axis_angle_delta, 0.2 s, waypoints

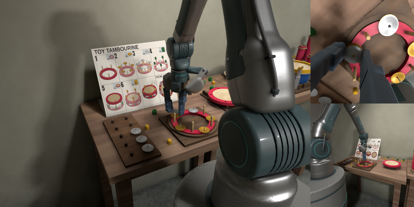R 469 -15 49, -3 -3 -100, -69 -72 5, 34. Camera -230 273 491, 85 -23 -48, -27 -96 -1

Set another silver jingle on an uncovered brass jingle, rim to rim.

position: -0.1 0.1 -0.7; gripper: 3.0
